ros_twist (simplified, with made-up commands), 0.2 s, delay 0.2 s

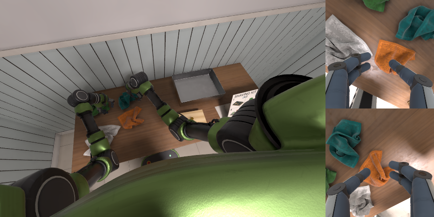R 571 32 201, 0 0 -100, -61 -79 0, 37, tips 0 -27 146, 12 26 147, -12 27 146. L 537 232 202, 0 0 -100, 47 -88 0, 36, tips 0 27 145, 12 -26 147, -12 -26 147. Base. Camera 93 -18 935, 41 -13 -90, -31 -95 0

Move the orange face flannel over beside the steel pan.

right_twist: {linear: {x: -0.003, y: 0.001, z: -0.090}, angular: {x: 0.00, y: 0.00, z: 0.00}}
right_gripper: {position: 0.036}
right_thumb: {thumb_x: 0.000, thumb_y: 0.000, thumb_z: 0.000}
right_index: {index_x: 0.000, index_y: 0.000, index_z: 0.000}
right_middle: {middle_x: 0.000, middle_y: 0.000, middle_z: 0.000}
left_twist: {linear: {x: -0.001, y: 0.000, z: -0.091}, angular: {x: 0.00, y: 0.00, z: 0.00}}
left_gripper: {position: 0.036}
left_thumb: {thumb_x: 0.000, thumb_y: 0.000, thumb_z: 0.000}
left_index: {index_x: 0.000, index_y: 0.000, index_z: 0.000}
left_middle: {middle_x: 0.000, middle_y: 0.000, middle_z: 0.000}
cmd_vel: {linear: {x: 0.000, y: 0.000}, angular: {z: 0.00}}
